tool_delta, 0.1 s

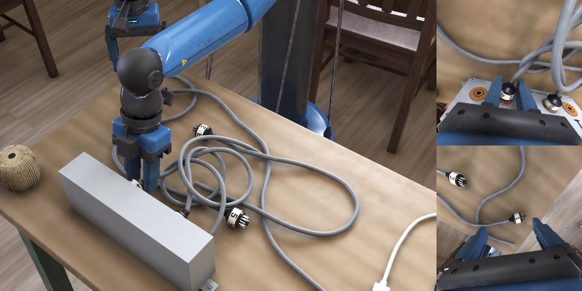R -181 699 930, 1 99 -10, -100 1 -6, 94. L -160 756 652, -10 98 -18, 82 -2 -58, 31. Camera 804, -2 72 70, 100 3 0

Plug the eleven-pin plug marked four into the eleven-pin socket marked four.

R502503502500500500500 L485497501499496500487
